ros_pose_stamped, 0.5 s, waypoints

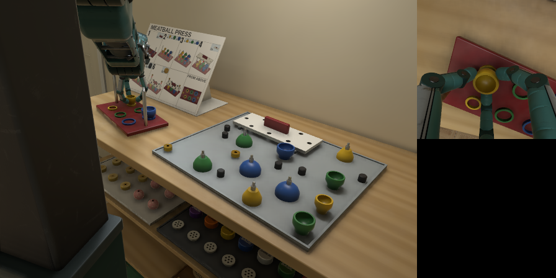R 637 318 46, 8 10 -99, -65 -75 -13, 32, tips 0 -25 152, 21 12 152, -21 12 152. Base. Camera -317 -308 468, 84 28 -47, 33 -94 3
pose: {position: {x: 0.6373, y: 0.3177, z: 0.0463}, orientation: {x: -0.935, y: 0.348, z: -0.021, w: 0.061}}
gripper: {position: 0.0323}
thumb: {thumb_x: 0.0000, thumb_y: -0.0248, thumb_z: 0.1520}
index: {index_x: 0.0209, index_y: 0.0120, index_z: 0.1522}
middle: {middle_x: -0.0211, middle_y: 0.0122, middle_z: 0.1521}
base: {forward: 0.0000, left: 0.0000, turn_left: 0.000}

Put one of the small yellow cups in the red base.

pose: {position: {x: 0.6373, y: 0.3177, z: 0.0459}, orientation: {x: -0.935, y: 0.348, z: -0.021, w: 0.061}}
gripper: {position: 0.0468}
thumb: {thumb_x: 0.0000, thumb_y: -0.0320, thumb_z: 0.1523}
index: {index_x: 0.0276, index_y: 0.0160, index_z: 0.1526}
middle: {middle_x: -0.0277, middle_y: 0.0161, middle_z: 0.1525}
base: {forward: -0.0001, left: 0.0000, turn_left: 0.000}
